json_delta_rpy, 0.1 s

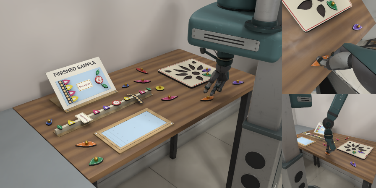R 174 -162 32, 5 60 -80, -6 -80 -60, 0, tips 50 47 117, 20 45 119, 5 40 64. Base. Camera -256 961 671, 51 -72 -48, -82 -58 0

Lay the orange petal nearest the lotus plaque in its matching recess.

{"arm": {"position": {"x": 0.0, "y": 0.1, "z": -4.8}}}
